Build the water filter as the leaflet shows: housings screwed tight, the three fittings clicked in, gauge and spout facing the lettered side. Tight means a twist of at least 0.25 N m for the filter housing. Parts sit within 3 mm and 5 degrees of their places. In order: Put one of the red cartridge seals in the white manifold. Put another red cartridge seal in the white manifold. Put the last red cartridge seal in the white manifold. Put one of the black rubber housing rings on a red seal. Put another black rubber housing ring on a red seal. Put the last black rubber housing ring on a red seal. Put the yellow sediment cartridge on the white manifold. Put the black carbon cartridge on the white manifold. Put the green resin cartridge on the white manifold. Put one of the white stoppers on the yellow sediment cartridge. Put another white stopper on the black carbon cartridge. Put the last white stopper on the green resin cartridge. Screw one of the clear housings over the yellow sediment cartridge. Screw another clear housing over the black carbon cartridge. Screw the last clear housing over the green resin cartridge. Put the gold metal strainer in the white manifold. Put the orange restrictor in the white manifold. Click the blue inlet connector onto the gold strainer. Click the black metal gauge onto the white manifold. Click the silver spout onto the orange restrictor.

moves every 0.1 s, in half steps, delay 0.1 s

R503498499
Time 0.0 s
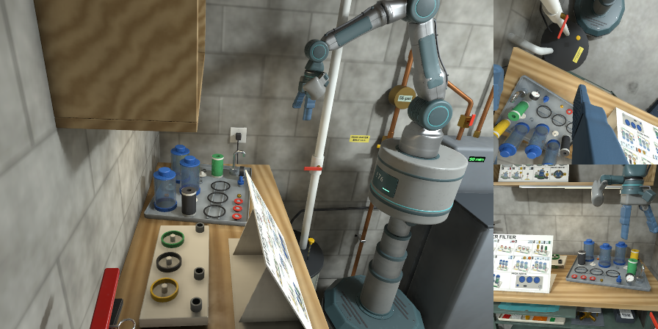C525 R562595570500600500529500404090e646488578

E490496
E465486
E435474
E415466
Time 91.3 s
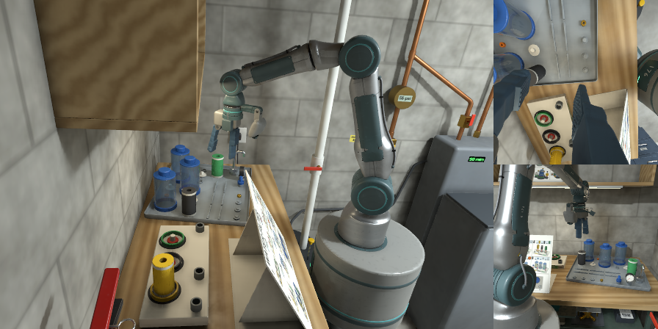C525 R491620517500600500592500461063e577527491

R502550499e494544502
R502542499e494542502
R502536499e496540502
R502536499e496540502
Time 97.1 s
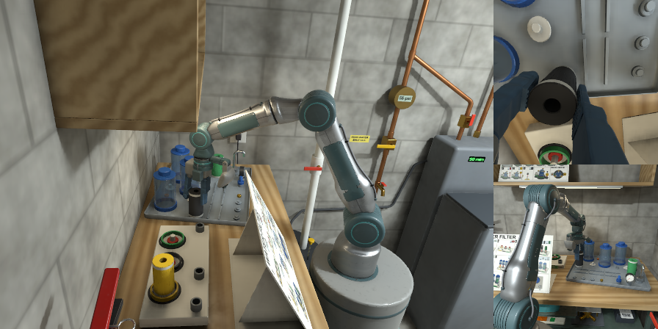C525 R468661511500600500592500461054e555564493

R503480501
hold
hold
R501480487
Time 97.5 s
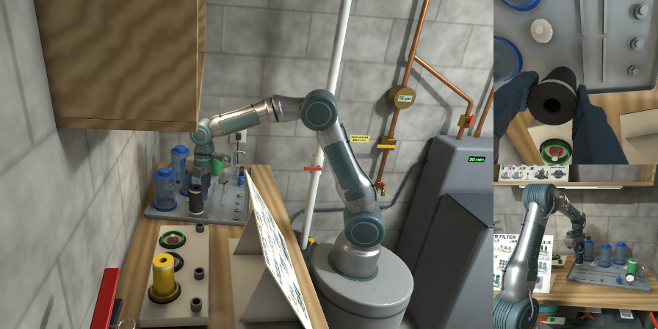C525 R468659511500600500592499461054e556563493

R498464468
R494456435
R492462404
R489468385
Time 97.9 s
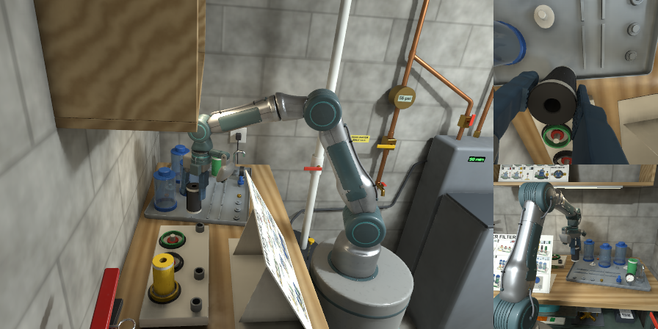C525 R467651498500600500592500461054e558562488

R486476380
R487482377
R487484377
R490486378
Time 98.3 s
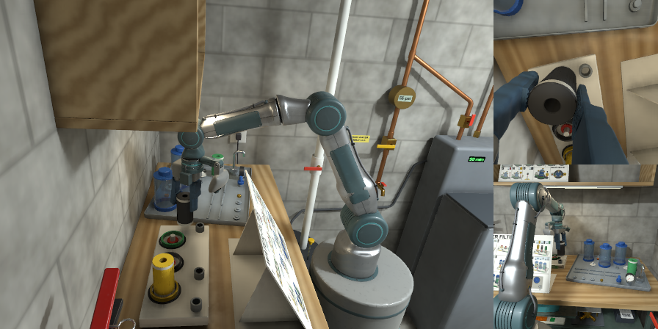C525 R464647471501600501592500461054e556563478

R490488378
R489490381
R488496390
R493504416
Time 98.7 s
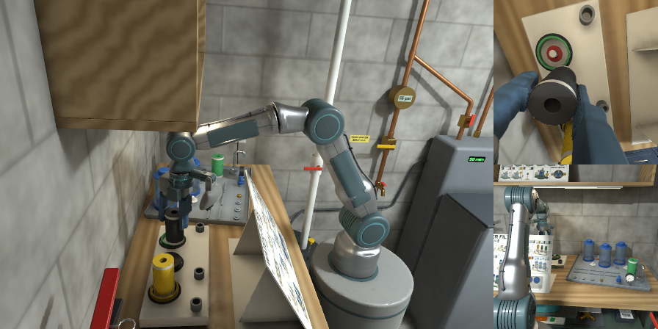C525 R461646445501600501592500461054e551567469

R496510445
R498506475
hold
hold
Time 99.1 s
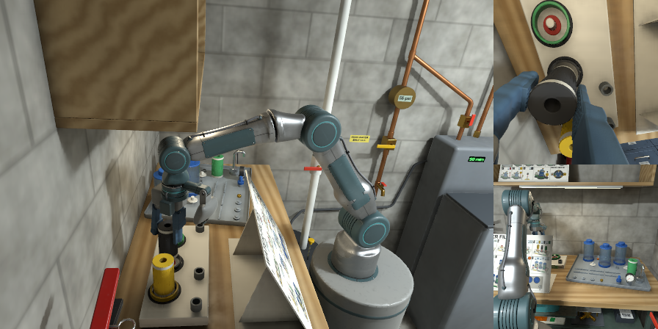C525 R460648438501600500592499461054e549569465

hold
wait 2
R505496502
hold
R503494503
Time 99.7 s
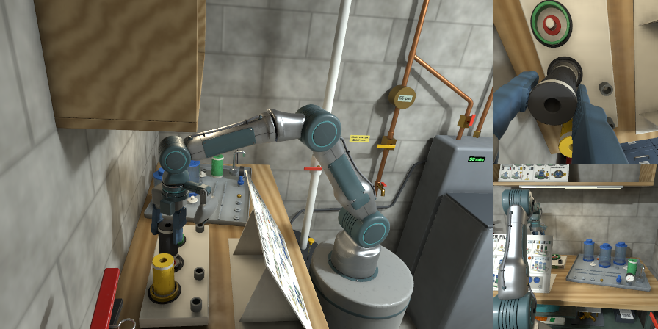C525 R460648438501600500592499461054e550568466

hold
R503496501
hold
R503504501
R502514499
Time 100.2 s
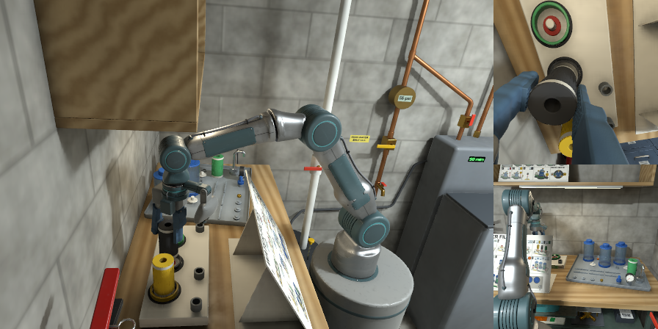C525 R460648438501600500592499461054e549568466

R502522499
R502522499500500500500
R503518501
R503518501
